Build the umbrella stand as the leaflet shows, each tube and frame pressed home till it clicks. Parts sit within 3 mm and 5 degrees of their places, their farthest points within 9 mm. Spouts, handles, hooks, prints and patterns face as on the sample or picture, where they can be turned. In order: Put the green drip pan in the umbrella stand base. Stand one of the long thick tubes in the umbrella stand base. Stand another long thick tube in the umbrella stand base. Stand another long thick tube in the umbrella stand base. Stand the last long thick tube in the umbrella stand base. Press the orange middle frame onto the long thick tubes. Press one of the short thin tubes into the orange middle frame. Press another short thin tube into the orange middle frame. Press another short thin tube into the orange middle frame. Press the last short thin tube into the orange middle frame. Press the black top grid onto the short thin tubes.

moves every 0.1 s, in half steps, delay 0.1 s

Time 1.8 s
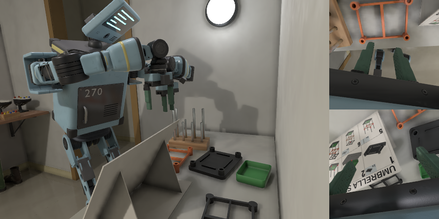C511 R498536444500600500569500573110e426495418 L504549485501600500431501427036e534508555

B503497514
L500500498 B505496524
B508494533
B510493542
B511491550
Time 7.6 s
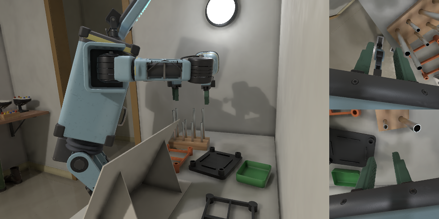C511 R558549515501600500530500595030e537503441 L517549564500600501527501404036e472508626

R517522463499538502500
R517522463500536500500
R517522463500536500500
R515522463500536500500
R517522463500538500500
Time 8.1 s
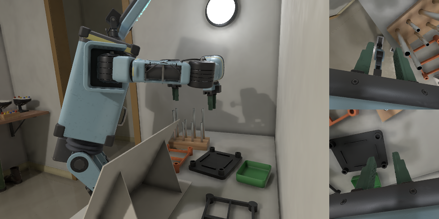C511 R563555504500600500562500579030e536506432 L517549564500600501527501404036e472508626

R517522461500538500500
R517522461500536500500
R515522463500536500500
R515522463500536500500
R517522463500536500500
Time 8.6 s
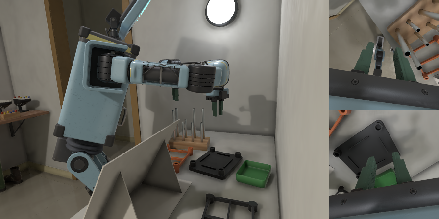C511 R567561494500600500586500552030e534510424 L517549564500600501527501404036e472508626

R517522461500538500500
R517522463500538500500
R517522461500536500500
R515524463500536500500
R517522463498536499500
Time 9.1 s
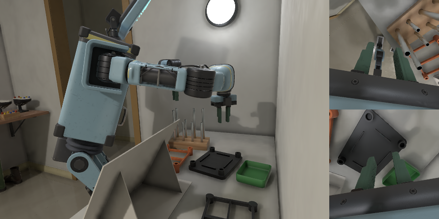C511 R572567483500600500598500519030e532513417 L517549564500600501527501404036e472508626

R517522463498536499500
R517522461500538500500
R515522463500538500500
R515522463500536500500
R517522463500536500500
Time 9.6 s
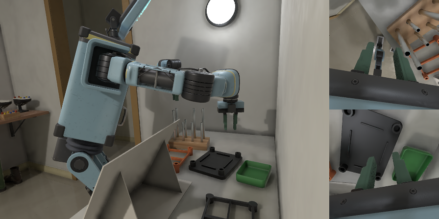C511 R576573473500600500599500483030e529515412 L517549564500600501527501404036e472508626

R517522463500536500500
R517524463500536500500
R517526463500536500500
R514526466500532500500
R513526468500524500500
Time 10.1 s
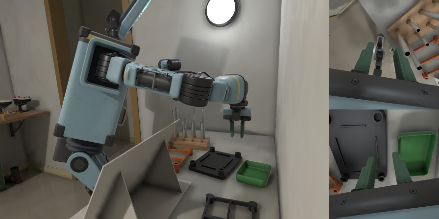C511 R581580463500600500587500451030e527518408 L517549564500600501527501404036e472508626

R512530472500514500500
R510530478
R505520489
R501506498
hold
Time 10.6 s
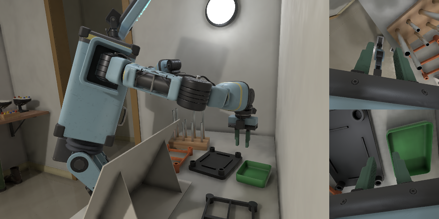C511 R584587456499600500580501441030e526520407 L517549564500600501527501404036e472508626

hold
R498516491
R496536484
R496556478
R495568474501500498500
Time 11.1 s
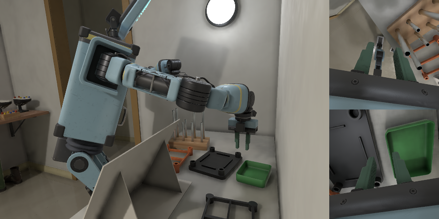C511 R583591455500600500581500441030e525522406 L517549564500600501527501404036e472508626

R496570478
R496564484
R497550495
R501534498
R502516501
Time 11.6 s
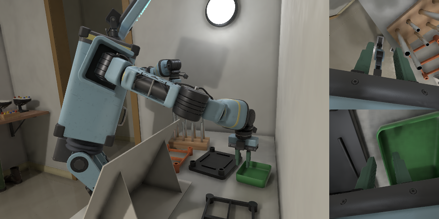C511 R582608450500600500581500441030e523528407 L517549564500600501527501404036e472508626

R500506500
hold
R498500499498500499493
hold
R500500500500500500493
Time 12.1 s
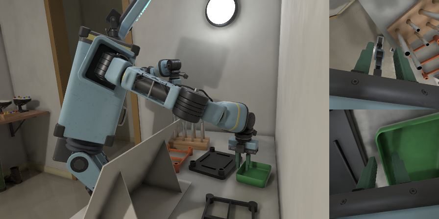C511 R582610450500600500581499441023e522529408 L517549564500600501527501404036e472508626

hold
R500500500500500500494
hold
R500500500500500500497
hold
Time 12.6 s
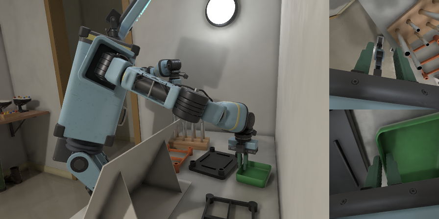C511 R582610450501600500581499441005e522529408 L517549564500600501527501404036e472508626

R500500500500500500497
hold
hold
hold
R499476504
R493452510500500500504
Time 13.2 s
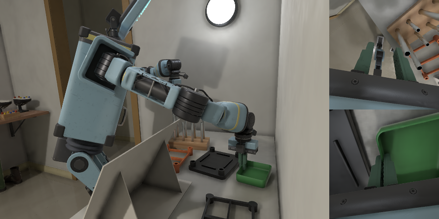C511 R582610450501600500581499441002e522529408 L517549564500600501527501404036e472508626

R479444531500502500500
R461450555
R448456574500502500500e509486505
R441462583500504500500e511490512
R439468582e511498520
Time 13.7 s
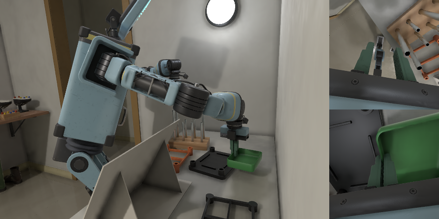C511 R574597461501600500580499440002e523525406 L517549564500600501527501404036e472508626

R443472577499502502500e511502526
R456480560
R467492543
R484498520
R496500507
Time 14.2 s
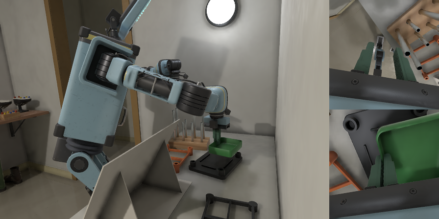C511 R561591479500600500578500438002e526525412 L517549564500600501527501404036e472508626

hold
hold
R481514501500502500500
R464530502
R460542503
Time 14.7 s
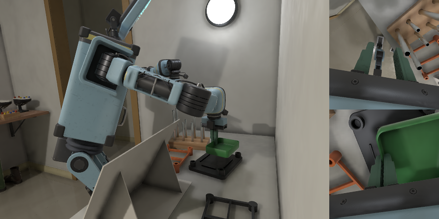C511 R557594480500600500578500437002e526526412 L517549564500600501527501404036e472508626

R465544505501500498500
R479544502
R493536502
R500528500
R500522500
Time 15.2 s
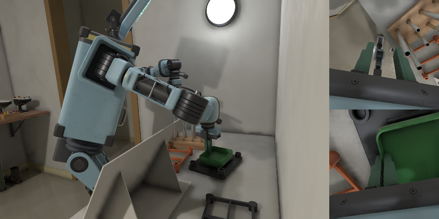C511 R552605481501600500578500437002e523532411 L517549564500600501527501404036e472508626

R500510500500500500500
R500506500
hold
hold
R500506500500500500520 L486498513
R500502500 L470494527
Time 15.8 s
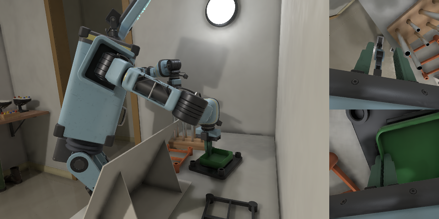C511 R552606481501600500578500437003e523533412 L517549564500600501527501404036e472508626

R500478500 L452490543
R501448502501500498514 L441490554
R501430519 L433490560
R502422538 L430490561
R506420560 L430490561
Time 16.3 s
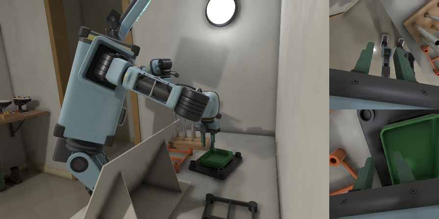C511 R552595484501600500578499437036e524529412 L502547577500600500527500404036e457506636

R506422574 L432492562
R507424579 L435492559
R506426581e529466575 L441492552
R506426581 L456494537502500501500
R506426581 L472496525
